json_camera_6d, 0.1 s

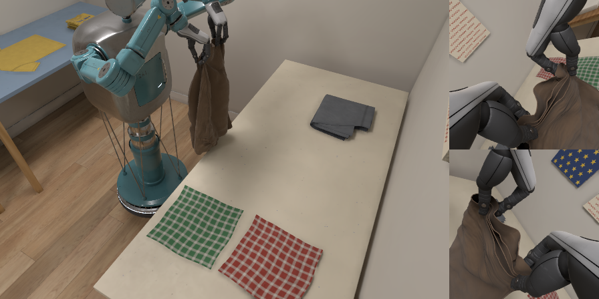R -89 -327 1172, 0 70 71, 99 9 -9, 0, tips 15 36 125, 21 52 126, 3 50 125. L -27 -415 1237, -1 71 71, -61 -56 56, 0, tips 17 -36 125, 22 -52 126, 3 -50 125. Base. Camera 1852, 0 -71 -71
{"right": {"position": [-0.089, -0.327, 1.172], "rotation": [0.123, -0.705, 0.698, 0.992, 0.088, -0.087], "gripper": 0.000, "thumb": [0.015, 0.036, 0.125], "index": [0.021, 0.052, 0.126], "middle": [0.003, 0.050, 0.125]}, "left": {"position": [-0.027, -0.415, 1.237], "rotation": [-0.790, 0.430, -0.437, -0.613, -0.560, 0.557], "gripper": 0.000, "thumb": [0.017, -0.036, 0.125], "index": [0.022, -0.052, 0.126], "middle": [0.003, -0.050, 0.125]}, "base": [0.000, 0.000, 0.000]}

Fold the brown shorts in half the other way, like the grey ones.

{"right": {"position": [-0.088, -0.324, 1.171], "rotation": [0.134, -0.702, 0.699, 0.991, 0.098, -0.091], "gripper": 0.000, "thumb": [0.019, 0.070, 0.109], "index": [0.019, 0.030, 0.115], "middle": [0.005, 0.040, 0.119]}, "left": {"position": [-0.023, -0.415, 1.237], "rotation": [-0.784, 0.436, -0.443, -0.621, -0.556, 0.552], "gripper": 0.000, "thumb": [0.019, -0.069, 0.110], "index": [0.018, -0.028, 0.115], "middle": [0.005, -0.041, 0.119]}, "base": [0.000, 0.000, 0.000]}
